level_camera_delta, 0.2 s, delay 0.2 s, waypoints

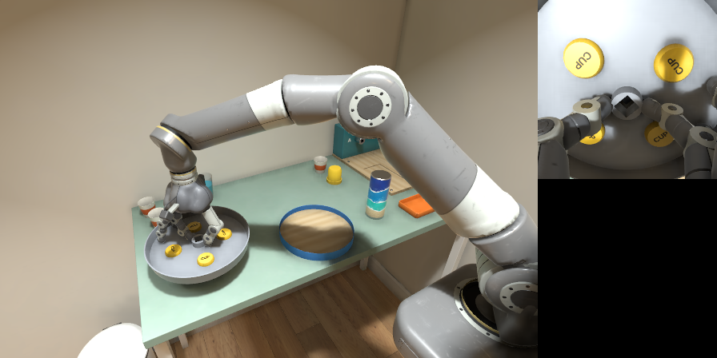R -211 521 585, 0 100 0, -94 0 35, 31, tips 0 -29 175, 30 95 176, 0 25 178, -30 95 176. Base. Camera 614, -3 52 85, 100 5 0

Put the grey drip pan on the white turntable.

R500512500500498500486t500517494i500500500m500476491r500500500
